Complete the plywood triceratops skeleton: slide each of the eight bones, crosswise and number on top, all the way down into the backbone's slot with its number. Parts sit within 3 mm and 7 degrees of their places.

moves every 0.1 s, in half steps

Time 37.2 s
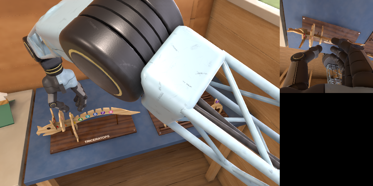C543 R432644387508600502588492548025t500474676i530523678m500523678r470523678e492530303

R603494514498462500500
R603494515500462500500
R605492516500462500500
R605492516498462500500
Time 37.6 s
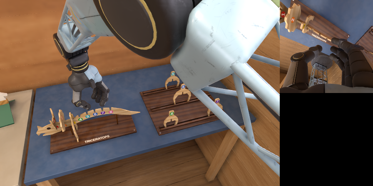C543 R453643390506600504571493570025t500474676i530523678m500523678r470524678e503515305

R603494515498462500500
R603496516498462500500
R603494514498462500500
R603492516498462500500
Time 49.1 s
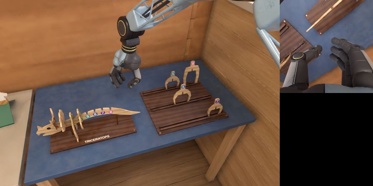C543 R485647426487599502411488543026t500474676i530523678m500524678r470523678e551517345

R593506567499536496500
R593506567499536496500
R591506564499536496500
R593506567499536496500
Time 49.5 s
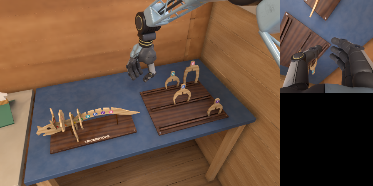C543 R502648438490599503422491562026t500474676i530523678m500524678r470523678e556520349

R593506567499536496500
R593506567499536496500
R593504567499536496500
R591506566499536496500
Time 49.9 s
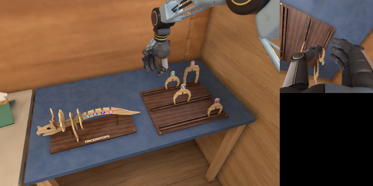C543 R523649453494600503443494582026t500474676i530523678m500524678r470523678e561527354

R593506567499538496500
R589508564499536496500
R580512557499532496500
R568518545501526496500
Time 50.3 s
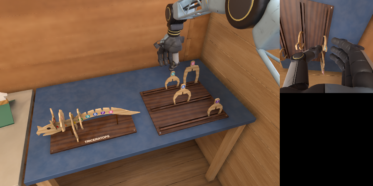C543 R540651465497600503463497593026t500474676i530523678m500524678r470523678e566537361

R541524526500516498500
R519524509
R506516501
R502506500502500498500
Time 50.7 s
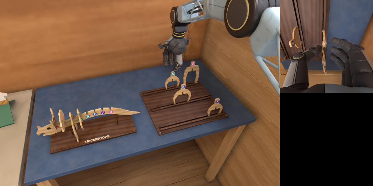C543 R547656470499600502473498596026t500474676i530523678m500524678r470523678e568543363

R500498500
hold
R500502500t500502500i500499500m500499500r500499500
R500512498502500500500t500506500i500496500m500496500r500496500
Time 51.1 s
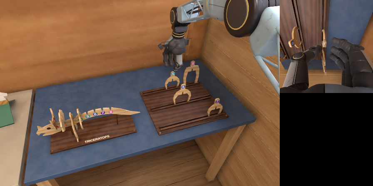C543 R547656470499600503473497596026t500474676i530523678m500524678r470523678e567542363

R500522498504500503500
R501532496504500503500t500506500i500496500m500496500r500496500
R503538494t500506500i500496500m500496500r500496500
R503534494502500500500t500505500i500496500m500496500r500496500
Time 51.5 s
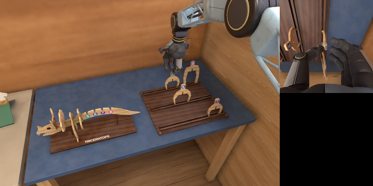C543 R547662469498600505473495596015t500481676i530519678m500519678r470519678e568543363

R503522494t500505500i500496500m500496500r500496500
R503508492t500506500i500496500m500496500r500496500
R501500494t500505500i500496500m500496500r500496500
R501498494t500506500i500496500m500496500r500496500
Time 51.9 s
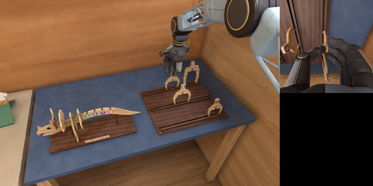C543 R548665468498600506473494596005t500487676i530514678m500515678r470514678e568542363

Rt500502500i500495500m500499500r500496500
Rt500500499i500495500m500501500r500495500
R500500498i500495500
Rt500503499i500501500m500498500r500501500
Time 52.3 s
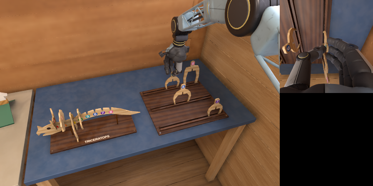C543 R548665467498600506473494596005t500488676i530509678m500516678r470509678e568542363

Rt500507498i500499499m500496499r500500499
Rt500511496i500498498m500494498r500498498
Rt500512495i500496498m500492497r500495498
R500496500
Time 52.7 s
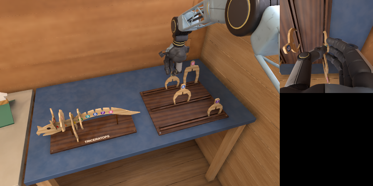C543 R548665467498600506473494596001t500491675i530508677m500516679r470509677e568542363

R500484502t500509496m500490496
R498466502
R488436496500496500500i500499500m500489496
R474414486500488502500
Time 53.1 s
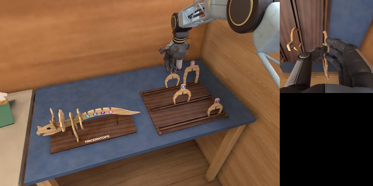C543 R547658467498600506472494596001t500492675i530506676m500517679r470505676e568538361

R450408470500480502500
R434422454500472502500
R417440445502466502500
R414452439502464502500
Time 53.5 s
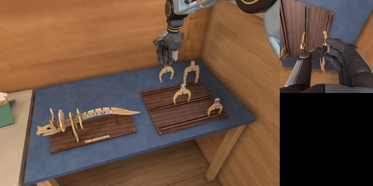C543 R535642459495600506455492589001t500492675i530505676m500517679r470505676e565524354

R411462436500462502500
R411468436500462502500
R407474433499462504500
R409476432501462504500
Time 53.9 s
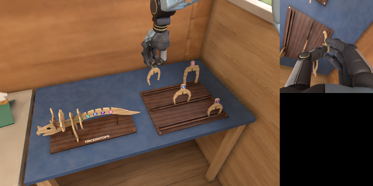C543 R516635446492600505433491574001t500493675i530505676m500517679r470505676e561514347

R409478432501460504500
R407482431501460504500
R407484433500460502500
R407484433500460502500
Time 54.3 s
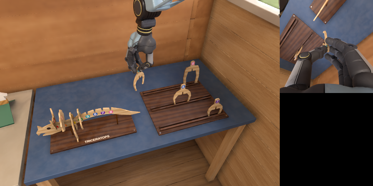C543 R497631432489599504415488552001t500493675i530505676m500517679r470505676e557508341

R405482431499460504500
R409482432501462504500
R409482432501462504500
R407482431501460504500
